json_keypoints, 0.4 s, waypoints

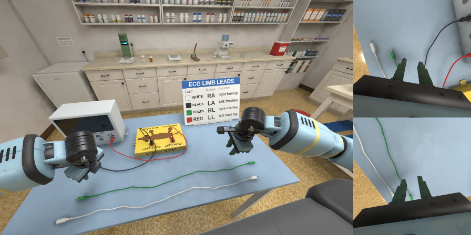R 426 -346 107, 15 -2 -99, 98 -16 15, 30. L 469 270 96, 17 34 -92, 87 -50 -2, 30. Base. Camera 161 -20 572, 75 -18 -63, -24 -97 0
{"right": {"points": [407.9, -342.9, 226.1, 401.7, -341.8, 103.7, 450.1, -349.8, 111.2]}, "left": {"points": [448.4, 228.7, 206.7, 490.9, 257.0, 95.2, 447.3, 282.1, 96.3]}, "base": [0.0, 0.0, 0.000]}

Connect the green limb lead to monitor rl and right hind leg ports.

{"right": {"points": [379.2, -379.6, 178.0, 359.4, -432.3, 69.2, 409.0, -429.3, 70.0]}, "left": {"points": [414.2, 244.7, 181.4, 442.8, 288.2, 70.4, 392.6, 292.1, 70.4]}, "base": [-0.1, -0.1, 0.000]}
